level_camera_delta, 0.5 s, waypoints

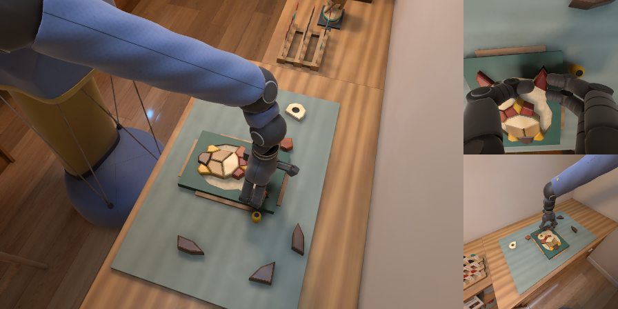R 76 846 457, 0 100 0, -44 0 -90, 19, tips 0 -23 159, 15 19 160, -15 19 160. Base. Camera 893, 0 83 56, 100 0 0

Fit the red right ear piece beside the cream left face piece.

R502509500500501500485t500507496i500495498m500495498 B500500500
